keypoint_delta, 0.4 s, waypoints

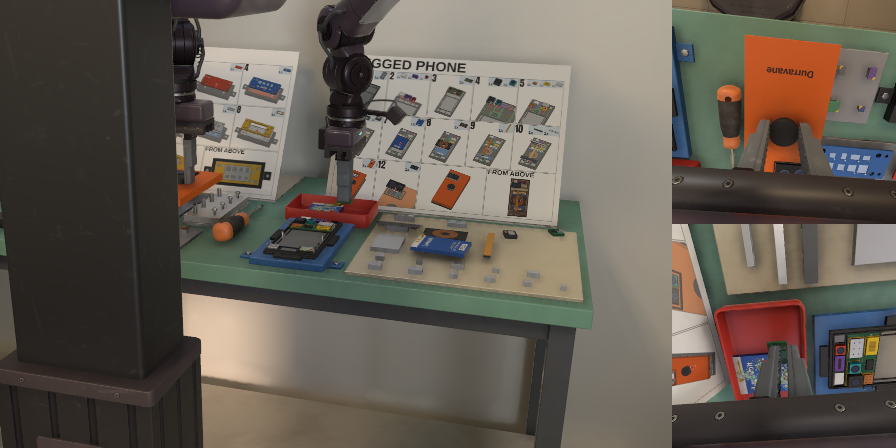R 24 380 1316, 0 100 -1, -25 0 -97, 6. L -246 331 1231, 0 100 0, -97 0 24, 28. Base. Camera 1283, 1 31 95, 100 -2 0

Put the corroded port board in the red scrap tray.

R500525501499501493502501505 L500500500527500493473500507 B500500500
